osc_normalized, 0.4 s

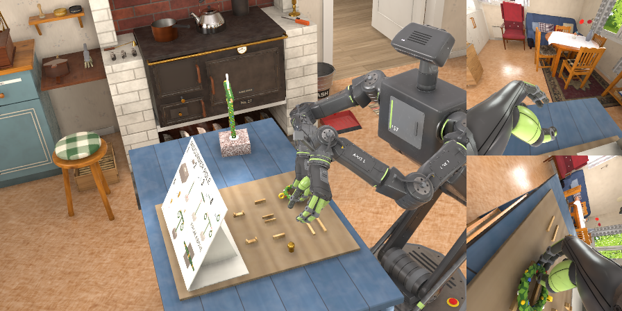R 489 -83 29, 46 -10 -88, 20 98 0, 7, tips 15 36 124, 24 57 126, 7 58 125, -10 40 64, -21 39 58. L 679 205 251, 68 -8 -73, -11 -99 2, 46, tips 15 -16 125, 24 -78 126, 6 -78 125, -10 -40 66, -21 -39 59. Base. Camera 1279 1166 1199, -34 -76 -55, -88 46 -9

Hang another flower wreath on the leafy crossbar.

[-0.001, -0.002, 0.124, 0.000, 0.000, 0.000, 1.00, 0.001, -0.022, 0.007, -0.001, 0.004, 0.003, 0.002, -0.002, 0.004, 0.001, 0.001, -0.017, 0.000, 0.002, -0.017, 0.000, 0.000, 0.000, 0.000, 0.000, 0.000, 0.04, 0.000, 0.000, 0.000, 0.000, 0.000, 0.000, 0.000, 0.000, 0.000, 0.000, 0.000, 0.000, 0.000, 0.000, 0.000, 0.000, 0.000, 0.000]
